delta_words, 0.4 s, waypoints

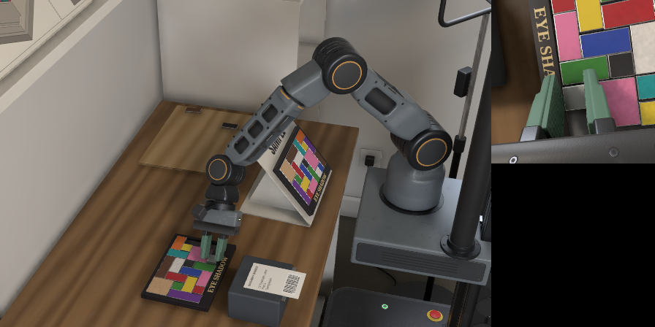R -69 1073 1196, -16 81 -57, -96 0 27, 22. Base. Camera 1111, 0 57 82, 100 -1 0

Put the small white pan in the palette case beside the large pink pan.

R near 1 open 15
